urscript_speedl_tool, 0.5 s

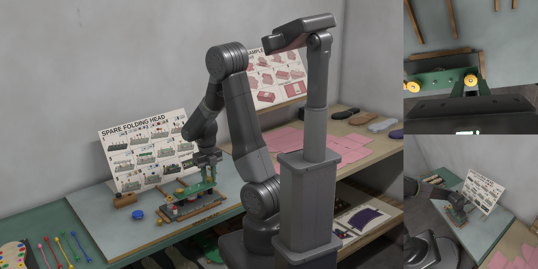R -25 792 1401, 0 100 0, 86 0 51, 29. Base. Camera 1699, -3 39 92, 100 7 0

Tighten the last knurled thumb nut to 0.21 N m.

speedl(in_tool([0.000, 0.000, 0.001, 0.00, 0.00, 2.09]), a=5)
rq_move(255)
set_base([0.000, 0.000, 0.000])
